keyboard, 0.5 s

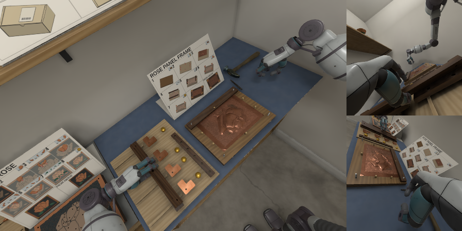R 396 702 643, -1 100 0, -100 -1 1, 11, tips 24 36 133, 26 81 135, 8 54 93. L -225 732 176, 55 71 45, -55 71 -45, 44, tips 22 -26 153, 30 -90 155, 6 -90 155. Base. Camera 1607, -14 84 53, 99 16 0

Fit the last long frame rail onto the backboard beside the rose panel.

L> d2 r2 w2 x1
